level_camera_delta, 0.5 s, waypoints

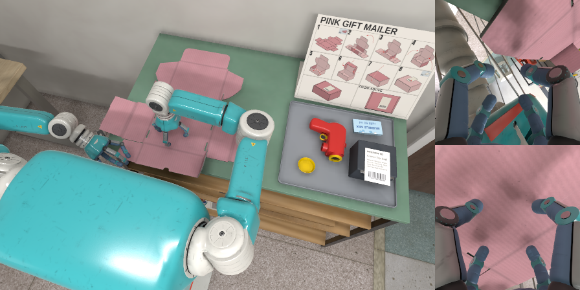R -180 871 482, 0 100 1, -22 1 -97, 79, tips 0 -47 123, 46 0 123, 0 46 123, -46 0 123. L -343 868 362, 71 61 -34, 40 6 92, 47, tips 0 30 123, 30 0 123, 0 -30 123, -30 0 123. Base. Camera 1723, -2 90 44, 100 2 0

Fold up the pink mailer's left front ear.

R500516498500498500501t500500500i500500500m500501500r500500500 L500516508507491502501t500501500i499500500m500500500r500500500 B500500500
